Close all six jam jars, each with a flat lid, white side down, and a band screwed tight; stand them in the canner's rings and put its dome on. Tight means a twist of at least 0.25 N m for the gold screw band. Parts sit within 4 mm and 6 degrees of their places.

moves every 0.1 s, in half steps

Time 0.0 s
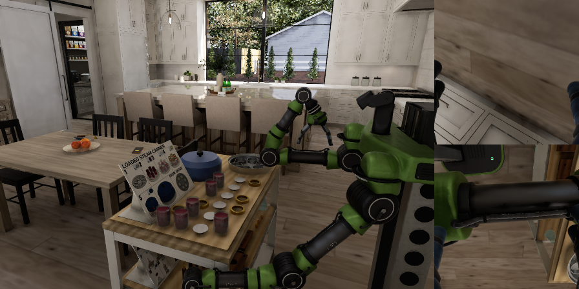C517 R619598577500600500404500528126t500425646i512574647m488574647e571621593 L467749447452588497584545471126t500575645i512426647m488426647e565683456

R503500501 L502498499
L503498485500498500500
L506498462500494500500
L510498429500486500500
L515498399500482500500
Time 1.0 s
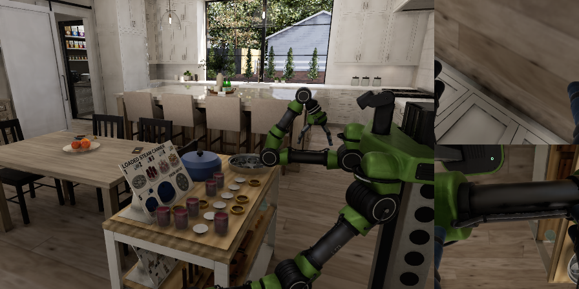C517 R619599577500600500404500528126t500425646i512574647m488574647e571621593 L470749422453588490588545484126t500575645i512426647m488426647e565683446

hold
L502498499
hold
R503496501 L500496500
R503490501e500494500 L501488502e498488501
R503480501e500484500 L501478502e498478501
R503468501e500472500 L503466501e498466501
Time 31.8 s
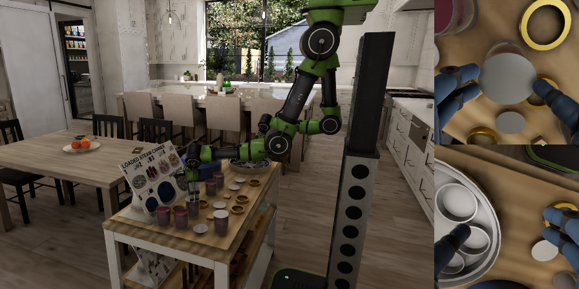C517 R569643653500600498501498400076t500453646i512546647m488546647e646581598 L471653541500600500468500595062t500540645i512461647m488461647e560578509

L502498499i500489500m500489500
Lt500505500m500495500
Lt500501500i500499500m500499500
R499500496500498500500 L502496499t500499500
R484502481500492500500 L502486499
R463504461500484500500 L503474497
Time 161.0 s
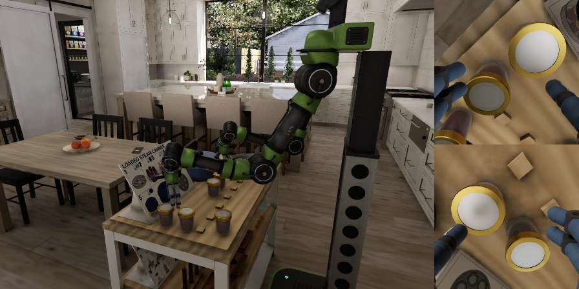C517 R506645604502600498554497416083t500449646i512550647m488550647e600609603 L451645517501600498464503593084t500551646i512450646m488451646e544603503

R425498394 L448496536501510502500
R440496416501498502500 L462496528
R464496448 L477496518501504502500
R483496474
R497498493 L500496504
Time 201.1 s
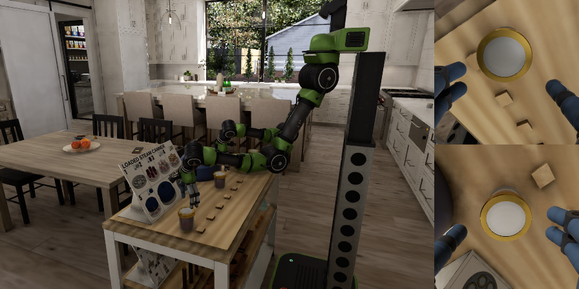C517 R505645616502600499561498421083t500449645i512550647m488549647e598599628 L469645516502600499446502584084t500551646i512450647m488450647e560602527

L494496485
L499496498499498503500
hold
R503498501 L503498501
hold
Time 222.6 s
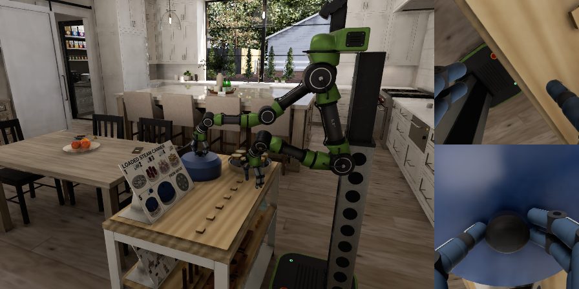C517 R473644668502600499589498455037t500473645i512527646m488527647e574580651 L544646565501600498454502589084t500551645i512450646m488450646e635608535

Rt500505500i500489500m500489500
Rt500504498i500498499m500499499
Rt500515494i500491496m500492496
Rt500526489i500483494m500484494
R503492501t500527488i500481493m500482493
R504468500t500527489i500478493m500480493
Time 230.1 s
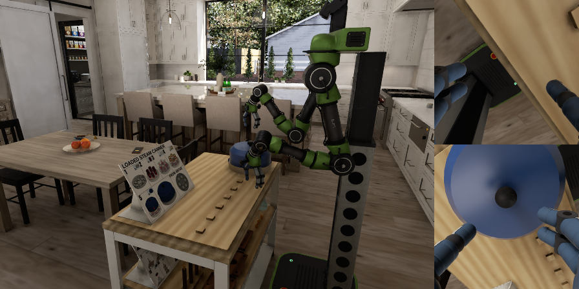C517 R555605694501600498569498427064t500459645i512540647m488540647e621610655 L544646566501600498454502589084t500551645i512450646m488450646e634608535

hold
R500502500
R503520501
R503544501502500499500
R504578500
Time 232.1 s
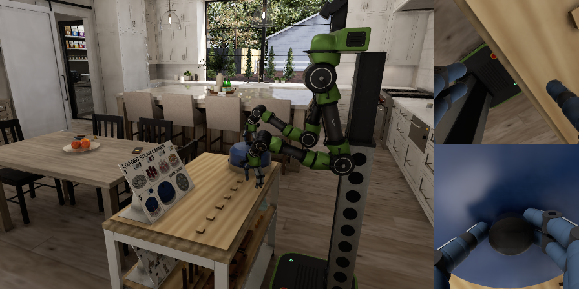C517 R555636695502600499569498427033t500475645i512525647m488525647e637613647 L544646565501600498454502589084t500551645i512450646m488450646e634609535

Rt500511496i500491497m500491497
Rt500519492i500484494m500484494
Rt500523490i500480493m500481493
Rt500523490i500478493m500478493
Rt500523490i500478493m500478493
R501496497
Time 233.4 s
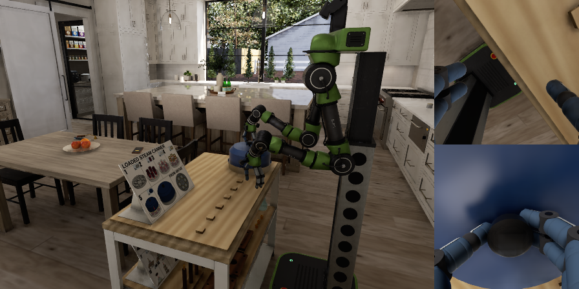C517 R555637695502600499569498427026t500479643i512522646m488522646e637613647 L544646566501600498454502589084t500551645i512450646m488450646e634608535

hold
hold
R502494495
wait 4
Rt500512496i500490497m500489497
Rt500499500i500499500m500499500
Rt500498500i500501500m500501500
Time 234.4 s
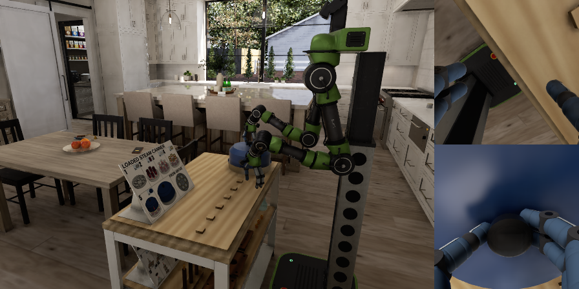C517 R555637694502600499569498427029t500477644i512522646m488523646e638613647 L544646566501600498454502589084t500551645i512450646m488450646e634608535

Rt500498500i500503500m500503500
Rt500498500i500504500m500504500
Rt500492500i500509500m500508500
Rt500482501i500517500m500516500
Rt500484501i500515500m500514500
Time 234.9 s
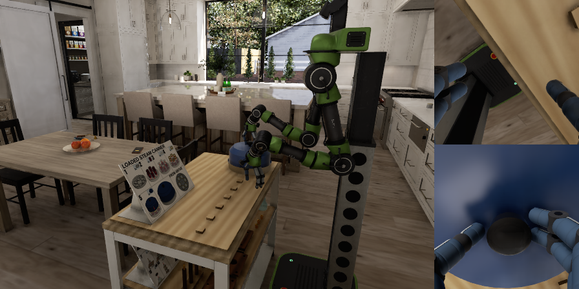C517 R555636694502600499569498427046t500468644i512531647m488531647e637613647 L544646565501600498454502589084t500551645i512450646m488450646e634608535

Rt500490501i500509500m500509500
hold
hold
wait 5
R502486499
R502464499
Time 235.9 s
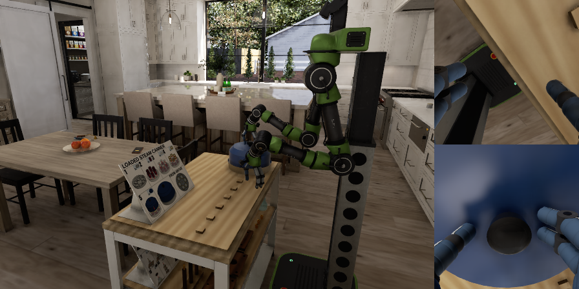C517 R555636694502600499569498427064t500458645i512540647m488540647e637613647 L544646566501600498454502589084t500551645i512450646m488450646e634609535

R502434499
R502406499
R502386499
R502378499
R502390499
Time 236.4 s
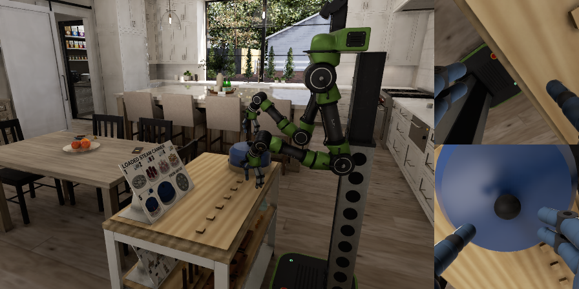C517 R555613694501600499569498427064t500458645i512540647m488540647e628612651 L544646566501600498454502589084t500551645i512450646m488450646e634609535

R502412499
R502442499
R504470499
R504488499
hold
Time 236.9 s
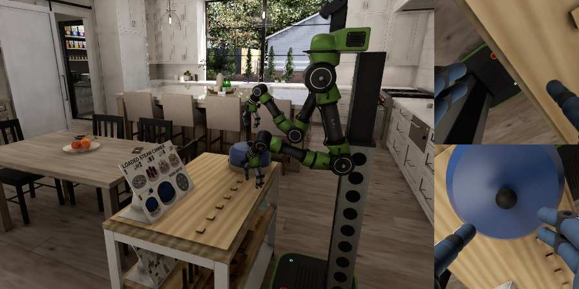C517 R555604694502600499569498427064t500458645i512540647m488540647e620609655 L544646566501600498454502589084t500551645i512450646m488450646e634608535

hold
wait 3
R500502500
hold
hold
hold
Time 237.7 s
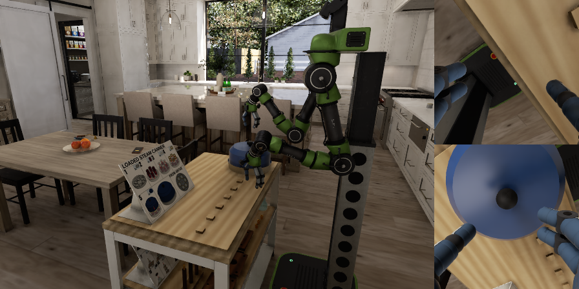C517 R555604694502600499569498427064t500458645i512540647m488540647e620609655 L544646565501600498454502589084t500551645i512450646m488450646e634608535

hold
hold
hold
hold
hold
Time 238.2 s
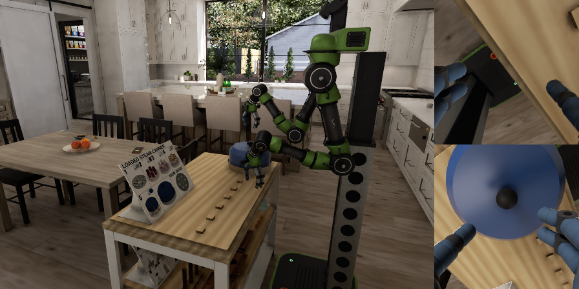C517 R555604694502600499569498427064t500458645i512540647m488540647e620609655 L544646565501600498454502589084t500551645i512450646m488450646e634608535

hold
hold
hold
hold
hold
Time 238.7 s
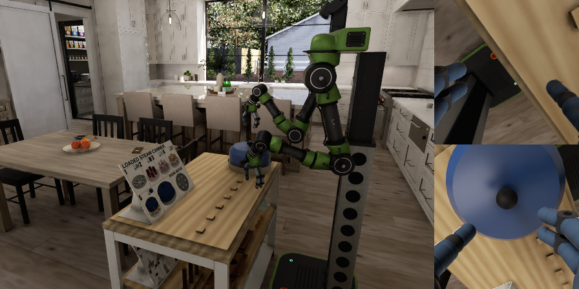C517 R555604694502600499569498427064t500458645i512540647m488540647e620609655 L544646566501600498454502589084t500551645i512450646m488450646e634608535

done
